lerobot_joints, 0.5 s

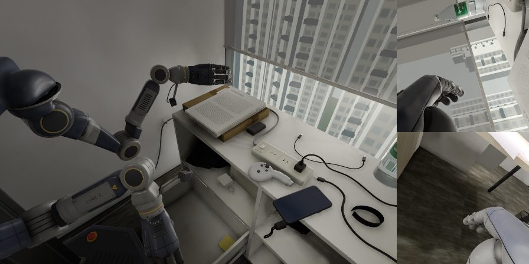R joints -82 50 55 84 -78 -101 72, 426 14 680, 1 3 -100, 49 -87 -2, 96, tips 15 -12 123, 21 106 124, 4 106 125, -13 107 122, -28 104 102. L joints 57 37 -8 98 36 -60 -88, 513 594 871, 50 78 -38, -87 47 -18, 80, tips 15 -1 125, 21 -97 126, 4 -94 126, -12 -96 122, -28 -97 106. Torso joints 350. Camera 562 -199 1287, -14 74 -66, 99 12 -7
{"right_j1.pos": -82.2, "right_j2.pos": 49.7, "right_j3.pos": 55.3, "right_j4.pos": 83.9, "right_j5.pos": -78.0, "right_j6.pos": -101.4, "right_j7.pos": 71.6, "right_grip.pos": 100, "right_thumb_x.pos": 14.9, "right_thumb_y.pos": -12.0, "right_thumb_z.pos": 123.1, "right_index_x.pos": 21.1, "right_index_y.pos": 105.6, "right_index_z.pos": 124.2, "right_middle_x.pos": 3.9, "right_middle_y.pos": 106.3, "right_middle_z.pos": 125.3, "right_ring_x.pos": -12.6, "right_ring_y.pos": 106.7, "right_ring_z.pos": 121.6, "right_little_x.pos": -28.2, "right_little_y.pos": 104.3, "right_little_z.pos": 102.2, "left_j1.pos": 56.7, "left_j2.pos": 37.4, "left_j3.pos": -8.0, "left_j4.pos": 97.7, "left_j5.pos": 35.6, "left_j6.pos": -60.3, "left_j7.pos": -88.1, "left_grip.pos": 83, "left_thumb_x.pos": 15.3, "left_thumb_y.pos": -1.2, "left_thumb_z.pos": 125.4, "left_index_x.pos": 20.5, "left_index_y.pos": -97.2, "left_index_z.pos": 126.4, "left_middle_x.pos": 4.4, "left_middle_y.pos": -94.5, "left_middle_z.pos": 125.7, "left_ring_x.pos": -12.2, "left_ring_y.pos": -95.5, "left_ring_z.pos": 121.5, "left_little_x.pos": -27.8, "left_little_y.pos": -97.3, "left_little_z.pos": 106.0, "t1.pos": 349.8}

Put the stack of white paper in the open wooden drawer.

{"right_j1.pos": -82.2, "right_j2.pos": 49.8, "right_j3.pos": 55.3, "right_j4.pos": 83.9, "right_j5.pos": -78.1, "right_j6.pos": -101.4, "right_j7.pos": 71.7, "right_grip.pos": 100, "right_thumb_x.pos": 14.9, "right_thumb_y.pos": -12.0, "right_thumb_z.pos": 123.1, "right_index_x.pos": 21.1, "right_index_y.pos": 105.6, "right_index_z.pos": 124.2, "right_middle_x.pos": 3.9, "right_middle_y.pos": 106.3, "right_middle_z.pos": 125.3, "right_ring_x.pos": -12.6, "right_ring_y.pos": 106.7, "right_ring_z.pos": 121.6, "right_little_x.pos": -28.2, "right_little_y.pos": 104.3, "right_little_z.pos": 102.2, "left_j1.pos": 62.9, "left_j2.pos": 39.6, "left_j3.pos": -18.3, "left_j4.pos": 107.9, "left_j5.pos": 34.1, "left_j6.pos": -85.1, "left_j7.pos": -105.7, "left_grip.pos": 61, "left_thumb_x.pos": 15.7, "left_thumb_y.pos": -11.7, "left_thumb_z.pos": 124.4, "left_index_x.pos": 20.5, "left_index_y.pos": -91.3, "left_index_z.pos": 126.3, "left_middle_x.pos": 4.4, "left_middle_y.pos": -88.2, "left_middle_z.pos": 125.0, "left_ring_x.pos": -12.2, "left_ring_y.pos": -91.6, "left_ring_z.pos": 121.5, "left_little_x.pos": -27.7, "left_little_y.pos": -92.1, "left_little_z.pos": 108.0, "t1.pos": 349.8}
